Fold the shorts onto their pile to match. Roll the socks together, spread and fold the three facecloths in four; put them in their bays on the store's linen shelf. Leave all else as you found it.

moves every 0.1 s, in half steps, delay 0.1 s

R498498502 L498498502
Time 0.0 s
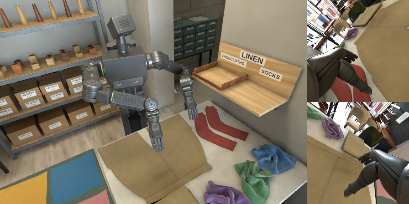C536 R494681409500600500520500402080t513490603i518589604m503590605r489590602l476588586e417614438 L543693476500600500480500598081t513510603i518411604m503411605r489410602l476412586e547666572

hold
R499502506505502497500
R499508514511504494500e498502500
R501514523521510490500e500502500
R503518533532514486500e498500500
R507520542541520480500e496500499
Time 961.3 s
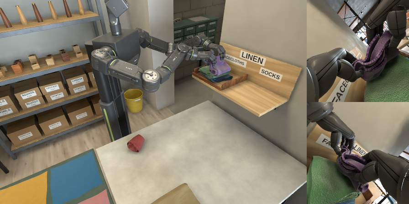C536 R580622506558582497580442485011t515529604i518553605m503552605r489548603l477549592e488616453 L596622518535579450454561565008t513468603i518448605m503448604r489452602l477450592e527633607

R487514513500500498500 L489516514
R490512510 L490512510502500500500e495498515
hold
hold
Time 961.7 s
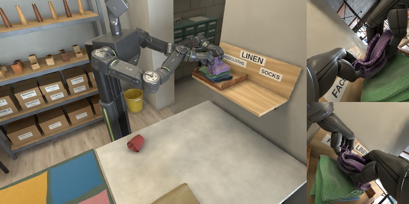C536 R579625508558581497580442485011t515529604i518553605m503552605r489548603l477549592e488617454 L595624520535580451454560565008t513468603i518448605m503448604r489452602l477450592e525633610

hold
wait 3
R496500501 L496500501
R496502501498500500500 L495502503
R495504503 L495506503
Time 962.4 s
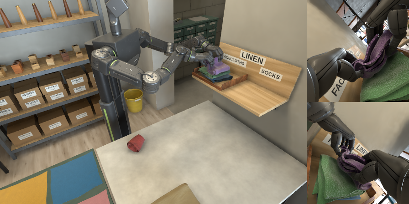C536 R579625509559581497580442485011t515529604i518553605m503552605r489548603l477549592e488618454 L595625521535580451454560565008t513468603i518448605m503448604r489452602l477450592e525633610

R495506503 L495508503
R493508503 L495508505
R493508503 L495508505
R493506503 L495508503
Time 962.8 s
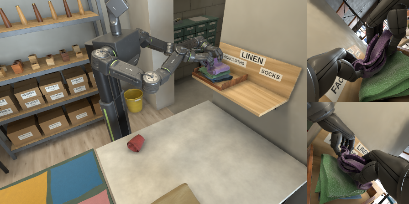C536 R579626509559581496580441485011t515529604i518553605m503552605r489548603l477549592e488618454 L594626522535580451454560565008t513468603i518448605m503448604r489452602l477450592e525634611

R495506503 L496506501498500500500
hold
L496500501
hold
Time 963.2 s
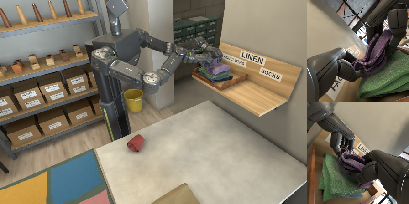C536 R578628510559581496580441485011t515529604i518553605m503552605r489548603l477549592e488619455 L594627522535580451454560565008t513468603i518448605m503448604r489452602l477450592e524634612

hold
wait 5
R496496499 L497498497502500500500
Rt498506498i500495499m500498499r500501499l500502500 Lt500497499i500504499m500501500r500499500l500499500
Rt498499500i500499500m500501500r500505499l500506500 Lt500504501i500499500m500498500r500495500l500495500
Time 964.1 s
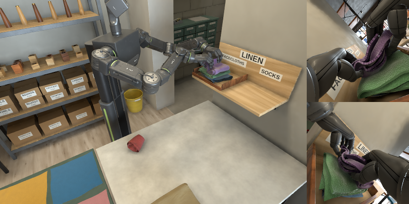C536 R578627510559581496580442485011t515529604i518553605m503552605r489548603l477549592e488619455 L594627522535580451454560565008t513468603i518448605m503448604r489452602l477450592e524634612

R496498501t498494501i500502500m500504500r500508500l500507500 L496496499t500508502i500496501m500496501r500492500l500493500
Ri500502500l500506500 Lt500508502l500493500
R496498501500500498500t498492500i500506500m500506500r500507500l500507500 Lt500511501i500493500m500494500r500493500l500492500
Rt498495500i500503500m500502500r500503500l500503500 Lt500504500i500498500m500498500r500498500l500497500
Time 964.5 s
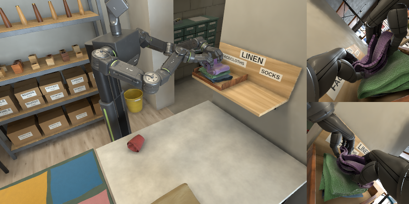C536 R578627510559581496580442485019t514524605i518556605m503556605r489555602l477556592e488619455 L594627522535580451453560565018t513475604i518445606m503445605r489445602l477444592e524634612

Rt498494500i500505500m500504500r500504500l500505500 Lt500504500i500496500m500496500r500495500l500496500
Rt500498500i500502500
Rm500502500
hold
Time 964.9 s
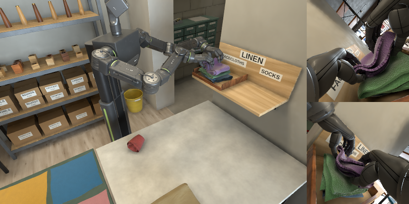C536 R578627510559581496579441485030t512518605i518561605m503561605r489560602l477563592e488619455 L594627522535580451453560565029t513481605i518440606m503440605r489439602l477438592e524634612

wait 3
R493498505 L493498505
R490498510e503496505 L490498510
R486496517e506494510 L486496517
R483496523 L483496523500500498500
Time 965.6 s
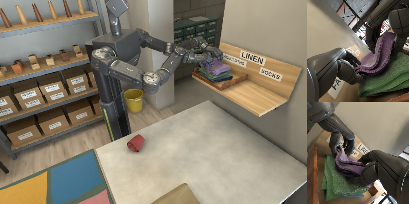C536 R577627511559581496579441485030t513518605i518561605m503561605r489561602l477563592e488619455 L593627523535580451453560565029t513482605i518440606m503440605r489439602l477438592e523634613

R482496525 L482496527
R482496525 L480496526
R482494525 L480494526
R482492527 L480492524
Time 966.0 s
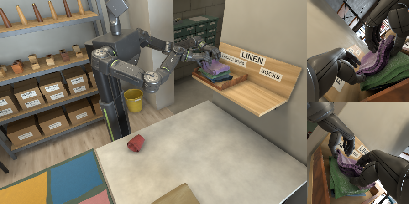C536 R575627516559580496579441485030t513518605i518561605m503561605r489561602l477563592e489619457 L591627528535580451454560565029t513482605i518440606m503440605r489439602l477438592e521633618

R482490527 L482488527
R482486527 L482486527
R483482523 L483482523
R484478517 L484480517
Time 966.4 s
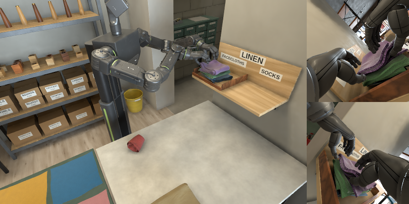C536 R573625520559580496579441485030t513518605i518561605m503561605r489561602l477563592e490619460 L588625532535580451454560565029t513482605i518440606m503440605r489439602l477438592e519630623

R486476509 L488476510
R489476504 L489476504
R490474500 L490474500
R492472500e507476497 L490470500
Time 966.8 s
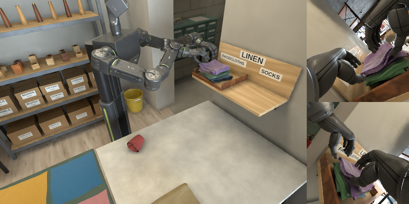C536 R571622521559581496579441485030t513518605i518561605m503561605r489561602l477563592e491618461 L587622533535580451454560565029t513482605i518440606m503440605r489439602l477438592e518629624

R491468502e512444490 L490468500
R492466500e514410481 L492466500
R492464498e512412482 L492464500
R493464496e507432487 L492464498
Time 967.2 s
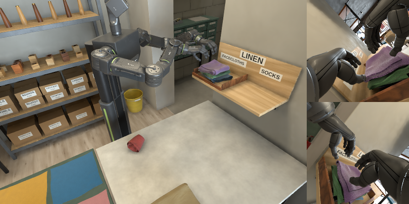C536 R571617522559580496579441485030t513518605i518561605m503561605r489561602l477563592e492611459 L586617534535580451454560565029t513482605i518440606m503440605r489439602l477438592e519627625

R492468498e505456497 L494468499
R494472499e502470498 L494474499
Re502480500 L496482499
hold
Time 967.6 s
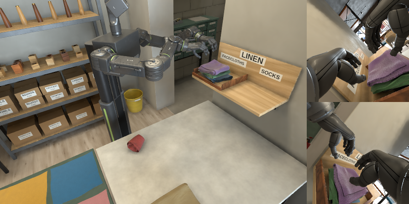C536 R570612521559580496579441485030t513518605i518561605m503561605r489561602l477563592e493600458 L586612534535580451454560565029t513482605i518440606m503440605r489439602l477438592e521625624

hold
hold
R487490477499500504500t500499500i500501500m500502500r500502500l500502500e493478478 L487492493
R475480454499500506500t500498500i500503500m500503500r500503500l500503500e483460455 L478484487498498500500
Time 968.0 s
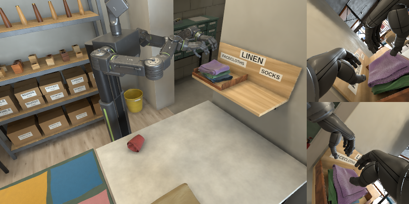C536 R570612521559581496580441485031t513518605i518561605m503561605r489561602l477563592e493599457 L585612534535580451454560565029t513482605i518440606m503440605r489439602l477438592e521625624

R461474424496500509500t500496500i500504500m500504500r500504500l500504500e465432425 L464476478
R451472405495500511500t500498500i500502500m500502500r500502500l500502500e451408414 L453472469497496497500
R445478394495500513500t500495500i500504500m500504500r500504500l500504500e438396411 L447476464497496497500
R446484390495500515500t500498500i500502500m500502500r500502500l500502500e428394417 L441480460495496497500
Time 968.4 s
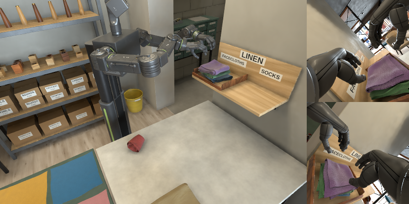C536 R564608508555584494582445487038t513514605i518565605m503565605r489565602l477567592e486587444 L580608530537579451453561563029t513482605i518440606m503440605r489439602l477438592e522626622

R450494391497500516500t500495500i500505500m500505500r500505500l500504500e421404423 L438488458497496497500
R454502392500502518500t500498500i500502500m500502500r500502500l500502500e421432430 L435494451497496497500
R457516388502502519500t500495500i500505500m500505500r500505500l501503500e421466430 L430500444497496497500
R459532387502502521500t500498500i500502500m500502500r500502500l500502500e425498430 L425506432497496497500
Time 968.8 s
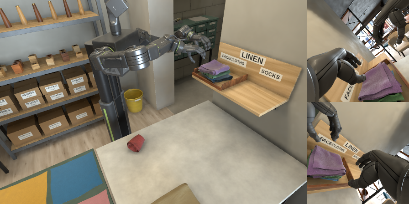C536 R557608493548587493586451487045t512511605i518568605m503569605r489569602l477571592e477576435 L571607523539577450453563561029t513482605i518440606m503440605r489439602l477438592e523629619

R463552388502502521500t500494500i500505500m500505500r500505500l500505500e429518433 L420512425497496497500
R465564390504502521500t500497500i500502500m500502500r500502500l500502500e433532440 L417514420497496497500
R463576396504502519500t500494500i500505500m500505500r501506500l500504499e436536447 L417516422497496497500
R461582406504502519500t500497500i500503500m500502500r501503500e437536451 L418518427
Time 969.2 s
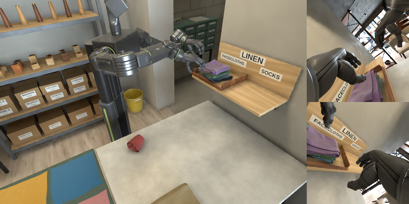C536 R551618473537593494592463486055t512505605i518573606m503574605r489574603l477575592e462578421 L558609510542576450452565559029t513482605i518440606m503440605r489438602l477438592e525638605

R457584417502502519500t500495500i500505500m500505500r500505500l500505498 L422522436497496497500
R452584430502502519500t500497500i500503500m500503500l500503499 L426526445
R448586439502504519500t500495500i500505500m500505500r500505500l500504498 L432534454500496500500
R444588449504506519500i500503500l500502499 L437542460503498503500
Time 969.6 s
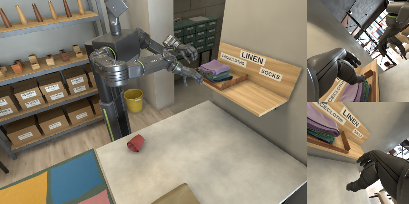C536 R543632460527596496595473484065t512500605i518579606m503578605r489579603l477580590e453584415 L546613500543575449452567557029t513482605i518440606m503440605r489438602l477438592e523644594

R440592454504508519500t500495500i500505500m500505500r500505500l500503499e458532478 L442554465505498505500
R438596458504508517500i500503500e457534480 L446564468505498505500
R435598459502508517500t500496500i500504500m500505500r500504500l499506497e459536483 L447574470505498505500
R432600463502508517500e462538486 L451582473505498505500
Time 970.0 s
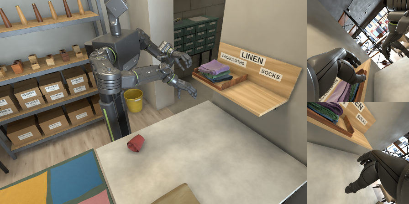C536 R533647453517598497596482479076t512495605i518584606m503584605r489584603l477582589e446590412 L537623494542577452449564558029t513482605i518440606m503440605r489438602l477438592e518651587

R430600466504508517500t501496499i500503499m500504500r500504499l500505498 L452588475507498506500
R427598468504508517500i500502499m500503500 L451590479507498506500
R424596473504508517500t500496499i500504499m500504500r500504500l500504498 L452590483507498506500
R421590479502508517500 L450588485507498506500
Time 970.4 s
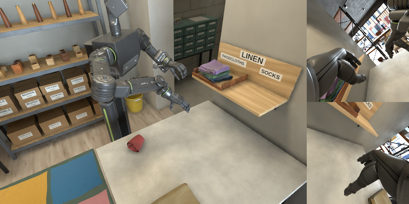C536 R522663447508600499596492475080t513491604i518585606m503588605r489588602l477587586e439596410 L530637491540580455446560559029t513482605i518440606m503440605r489438602l477438592e510658587

R418584484502508517500 L451586489507500506500
R415580485503508515500e458526495 L450584493508500508500e457524509
R410576489505510513500e452520494 L452582496508500508500
R405574494505510513500 L453584498510500510500
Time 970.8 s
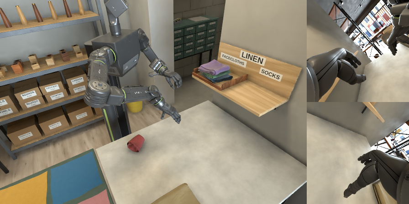C536 R510675444500600500596500471080t512489603i518588605m503590605r489590602l477588586e434600409 L523650489538583458444556561029t513482605i518440606m503440605r489438602l477438592e503662588

R400572497505512513500 L453584500510500510500
R398570500503512513500 L452586502510500510500
R395566504503512513500 L454586506510500508500
R394562507503510513500 L455584509510500508500
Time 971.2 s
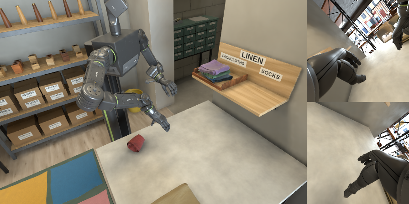C536 R494687443494600503593507465080t512489603i518588605m503590605r489590602l477588586e425604408 L516663488534587463441550564029t513482605i518440606m503440605r489438602l477438592e496665590

R406552508504508511500 L461572510508500508500e472508516
R426538508504506509500 L469556510
R456522507 L482534508
R478510505501502504500 L491516504502500502500
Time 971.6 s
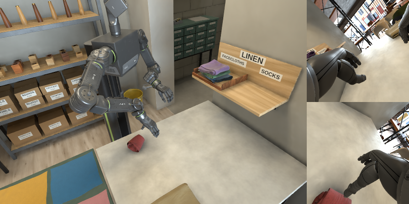C536 R479696444488599506591513461080t512489603i518588605m503590605r489590602l477588586e416607409 L509675490530589467439545566029t513482605i518440606m503440605r489438602l477438592e490667593

hold
hold
hold
hold
hold
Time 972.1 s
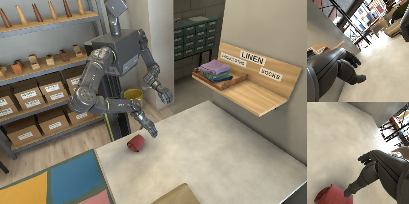C536 R478696444487599506591514461080t512489603i518588605m503590605r489590602l477588586e416607409 L509676490529590468439544566029t513482605i518440606m503440605r489438602l477438592e490667593

hold
R501500504 L503500507
hold
R501500506
R501498504
hold
